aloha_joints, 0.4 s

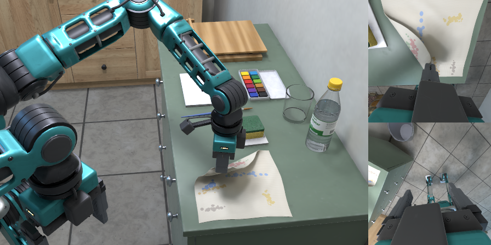R joints 109 3 -87 82 -71 97 -100, 405 63 1047, 0 0 -100, 0 -100 0, 94. L joints -40 115 17 92 110 -65 42, 419 468 878, 0 0 -100, 52 -85 0, 2. Torso joints 145. Camera 754 -111 1571, -47 60 -64, 78 62 1
[-0.693, 2.014, 0.294, 1.612, 1.923, -1.138, 0.727, 0.02, 1.908, 0.051, -1.515, 1.423, -1.247, 1.688, -1.741, 1.00, 0.145]

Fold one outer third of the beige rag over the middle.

[-0.766, 2.071, 0.370, 1.654, 1.928, -1.109, 0.519, 0.01, 1.907, 0.051, -1.515, 1.423, -1.247, 1.688, -1.741, 1.00, 0.145]
